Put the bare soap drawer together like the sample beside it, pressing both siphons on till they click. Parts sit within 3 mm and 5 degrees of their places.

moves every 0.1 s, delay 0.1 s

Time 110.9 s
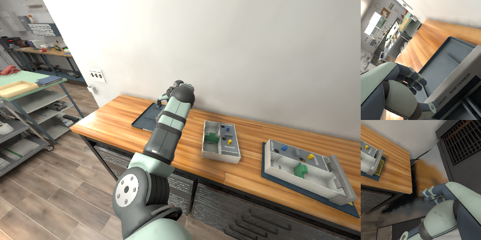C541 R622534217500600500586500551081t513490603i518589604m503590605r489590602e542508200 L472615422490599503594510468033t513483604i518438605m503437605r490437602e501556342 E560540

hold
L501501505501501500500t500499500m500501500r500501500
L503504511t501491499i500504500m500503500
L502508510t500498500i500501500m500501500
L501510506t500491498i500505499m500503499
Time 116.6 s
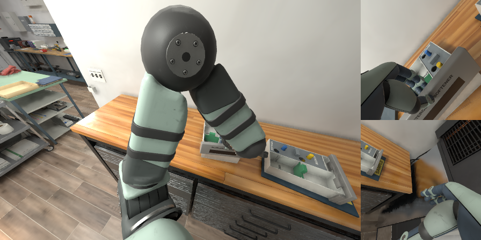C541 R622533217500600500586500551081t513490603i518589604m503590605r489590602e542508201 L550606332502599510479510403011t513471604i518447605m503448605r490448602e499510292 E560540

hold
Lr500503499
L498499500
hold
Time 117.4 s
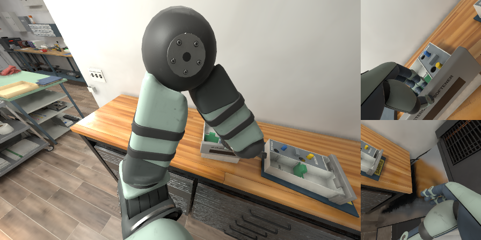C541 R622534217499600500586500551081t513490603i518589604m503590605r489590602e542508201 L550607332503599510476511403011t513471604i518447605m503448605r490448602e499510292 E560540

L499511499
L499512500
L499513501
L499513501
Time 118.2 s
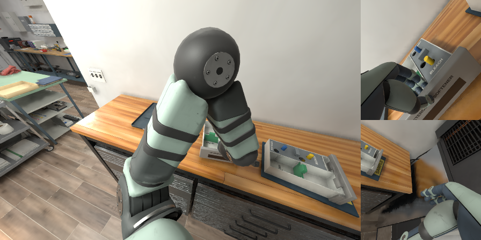C541 R622534217499600500586500551081t513490603i518589604m503590605r489590602e542508201 L551618332503599511474511404011t512471604i518448605m503448605r490448602e509515295 E560540

L499508499
L499507499
L499506499
L498503499
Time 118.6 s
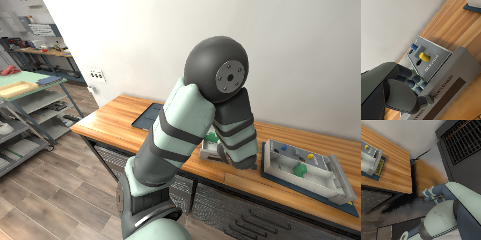C541 R622534217499600500586500551081t513490603i518589604m503590605r489590602e542508201 L550622332503599511474511404011t512471604i518448605m503448605r490448602e513517296 E560540

L498501499
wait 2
Lt500482493i499511496m501505498r500502500
Lt500492498i500505499m500502499r500501500
Lt500501500i500499500m499500500r500499500
Lm500499500
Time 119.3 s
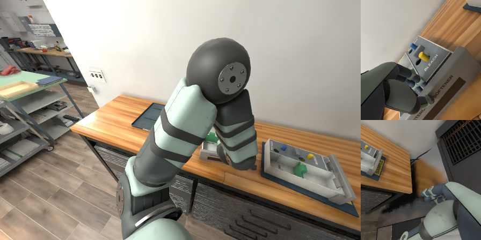C541 R622534217499600500586500551081t513490603i518589604m503590605r489590602e542508201 L550622332504599511474512404012t513472605i518447605m503447605r490448603e513517296 E560540

Li500499500m500499500r500499500
Lt500500499i500499500m500499500r500499500
Lt500502500i500497500m500497500r500497500
Lt500508500i500493500m500493500r500494500
Lt500510500i500490500m500489500r500492500
Lt500508500i500489500m501490500
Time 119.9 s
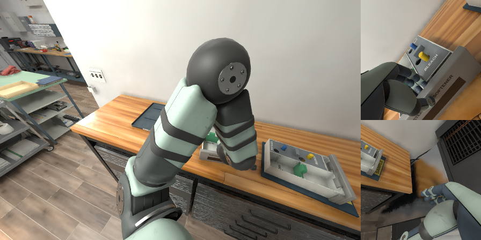C541 R622534217499600500586500551081t513490603i518589604m503590605r489590602e542508201 L550622332503599511474512404019t513475604i518444605m503444605r490444602e513517296 E560540

Lt500504500i500496500m501495500
Lt500501500i500502500m500501500
L499498499m500503500
L499487499m500503500
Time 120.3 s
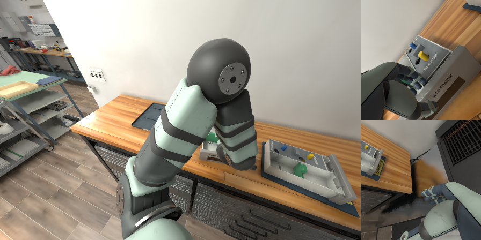C541 R622534217499600500586500551081t513490603i518589604m503590605r489590602e542508201 L550623332503599511474511404034t512483604i518437605m503436605r489438603e513517296 E560540

L499473500
L497460504
L494453508t500502500i500498500m500499500r500498500
L488458516t500505500i500495500m500495500r500495500
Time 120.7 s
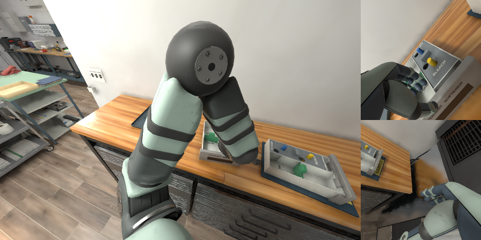C541 R622534217499600500586500551081t513490603i518589604m503590605r489590602e542508201 L550612333503599511474512404032t512483604i518439605m504438605r489438603e503512294 E560540

L484467525t500507500i500493500m500493500r500493500e455499531
L484475528e455513556
L486482527e463520555
L489489520500500500500e476517537
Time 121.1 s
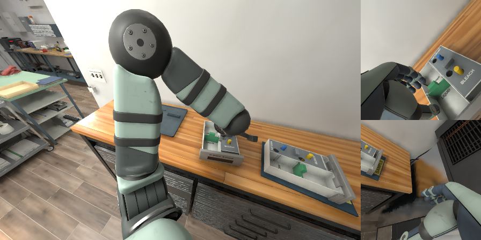C541 R622533217499600500586500551081t513490603i518589604m503590605r489590602e543508201 L544595344504599511474511404044t512489604i518432605m504432605r489431603e479514311 E560540

L494495508e490509516
L498497499
hold
hold
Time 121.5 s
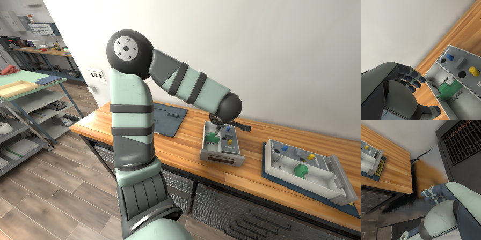C541 R622533217500600500586500551081t513490603i518589604m503590605r489590602e543508200 L542593347504599511474511404046t512490604i518432605m504431605r489431603e476516314 E560540

hold
hold
L499501501
hold
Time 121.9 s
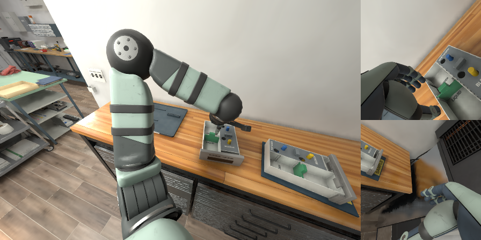C541 R622533217499600500586500551081t513490603i518589604m503590605r489590602e543508201 L542593347504599511474511404046t512490604i518432605m504431605r489431603e476516315 E560540

hold
hold
L501508509498501501500t500496500i500503500m500503500r500503500
L504517522496502501500t500494500i500505500m500505500r500505500
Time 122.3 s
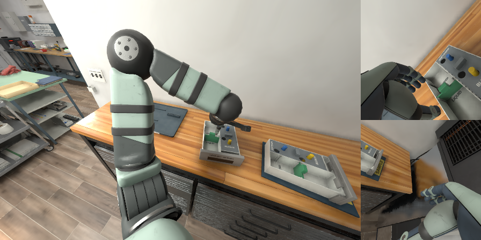C541 R622533217499600500586500551081t513490603i518589604m503590605r489590602e543508201 L542593347504599511474511404046t512490604i518432605m504431605r489431603e476516315 E560540

L506523530495502502500i500505500
L506525533494503502500t500496500i500505500m500505500r500505500
L504526527495503501500i500502500m500501500
L502526519497502501500t501490498i500505499m500502499
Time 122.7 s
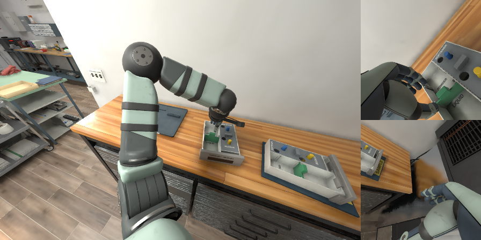C541 R622533217499600500586500551081t513490603i518589604m503590605r489590602e543508200 L544604361501600502470502405034t512484604i518437605m504437605r489437603e479525326 E560540

L501523509t500499500i500501500m500501500
L500519502500500500500t501494499i500504500m500502500
L500511498t500504501i500499501m500501501
hold
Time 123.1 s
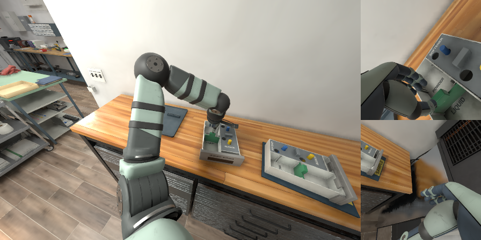C541 R622533217500600500586500551081t513490603i518589604m503590605r489590602e542508200 L545613365500600500469500405028t513480604i518440605m504438605r489438603e482528330 E560540

Li500498500
hold
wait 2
L500498498
hold
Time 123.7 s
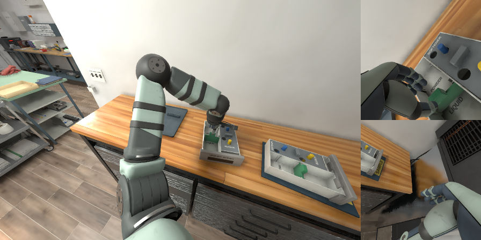C541 R622533217500600500586500551081t513490603i518589604m503590605r489590602e543508201 L545614365500600500469500405031t513482605i518439605m504439605r489438603e482529330 E560540

L500498498
hold
hold
hold
L498506500t500498500r500502500
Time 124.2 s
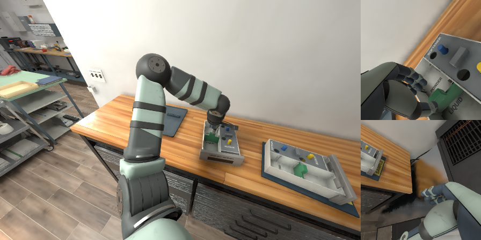C541 R622533217499600500586500551081t513490603i518589604m503590605r489590602e543508201 L545614364500600500469500405031t513482605i518439605m504439605r489438603e482528330 E560540

L498512500t500493499i500503500m500502500
L498514500t500499500i500501500m500501500
L498513500i500501500
L498511500
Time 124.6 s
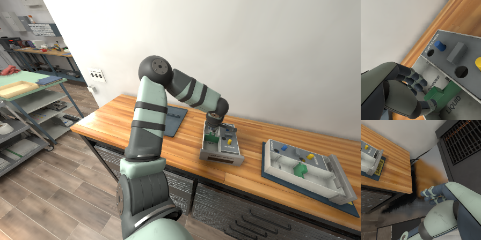C541 R622533217500600500586500551081t513490603i518589604m503590605r489590602e543508201 L545618365500600500469500405026t513479604i518440605m504440605r490440603e483530331 E560540

L499509499
hold
hold
hold
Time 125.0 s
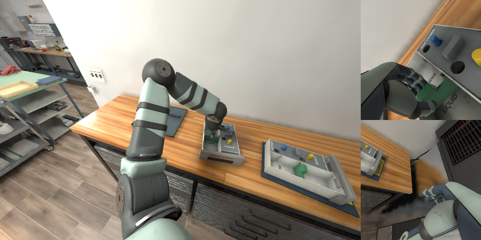C541 R622533217499600500586500551081t513490603i518589604m503590605r489590602e542508200 L545622365500600500469500405028t513481604i518440605m504440605r490440603e484532333 E560540

Lt500497500i500503500m500504500r500504500
Lt500495500i500505500m500505500r500506500
Lm500505500r500506500
Lt500495500i500505500m500505500r500506500
Lt500496500i500505500m500505500r500506500
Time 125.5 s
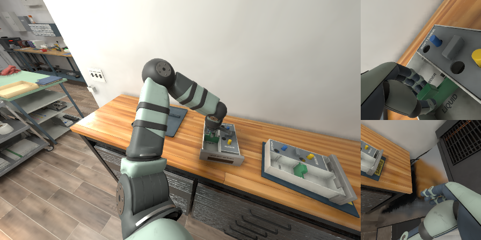C541 R622533217500600500586500551081t513490603i518589604m503590605r489590602e543508201 L545622365500600500469500405019t513477604i518445605m504445605r490446603e484532333 E560540

Lt500496500i500505500m500505500r500506500
Lt500496500i500505500m500505500r500506499
Lt500499500i500505500m500501500r500506499
Lt500496499i500502499m500502499r500503500
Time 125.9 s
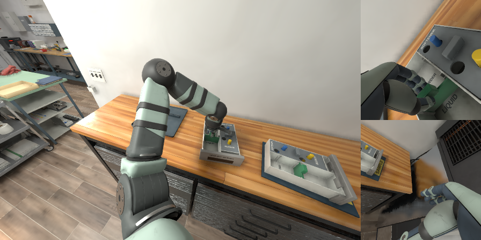C541 R622533217500600500586500551081t513490603i518589604m503590605r489590602e542508201 L545622365500600500469500405012t513474605i518449606m504449606r489452602e484532333 E560540

Lt501487496i499506498m500504498
Lt502479492i499509496m500506497
Lt502479491i499511495m500506497
L499497499t502479492i499513495m500508497r500501500
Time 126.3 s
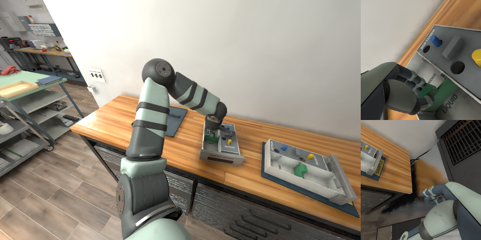C541 R622533217499600500586500551081t513490603i518589604m503590605r489590602e542508200 L545622365500600500469500405009t513471604i518450605m503450605r489455602e484532333 E560540

L499491499t502481492
L499487498
L500486498
L500486498e496497499
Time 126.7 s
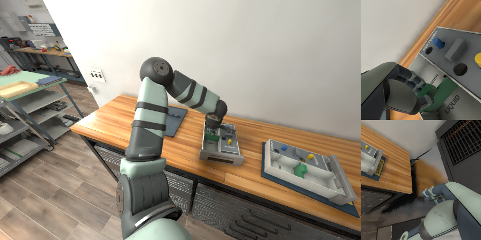C541 R622533217499600500586500551081t513490603i518589604m503590605r489590602e542508200 L545619365500600500469500405009t513471604i517450605m503450606r489456602e483530331 E560540

L499486499
L499486499
L500486499
L500486498
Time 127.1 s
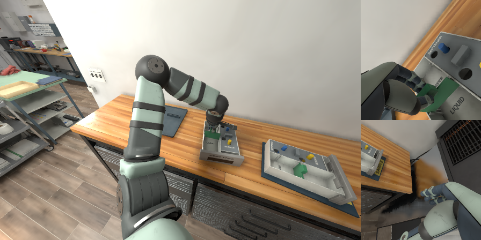C541 R622534217499600500586500551081t513490603i518589604m503590605r489590602e542508201 L545614365500600500469500405009t513471604i517450605m503450606r489456602e481529330 E560540

L500486498
L499490498
L499495499
hold
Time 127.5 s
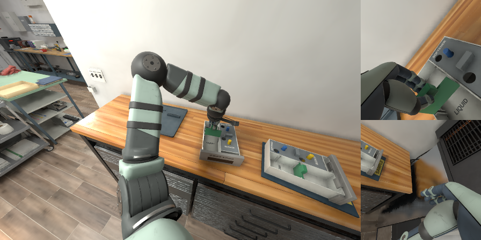C541 R622534217499600500586500551081t513490603i518589604m503590605r489590602e542508201 L545609365500600500469500405009t513471604i517450605m503450606r489456602e479527329 E560540

hold
hold
hold
L499500498500499500500t501481493m501508496
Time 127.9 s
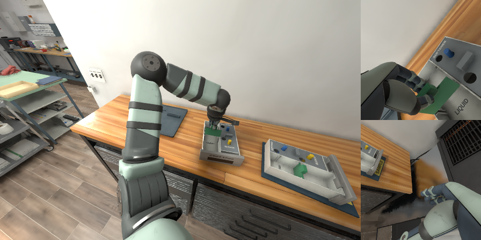C541 R622534217499600500586500551081t513490603i518589604m503590605r489590602e542508201 L545609365500600500469500405009t513471604i517450605m503450606r489456602e479527329 E560540

L499501500502496499500
L500502501504494499500
L500503501503495500500
L500504500
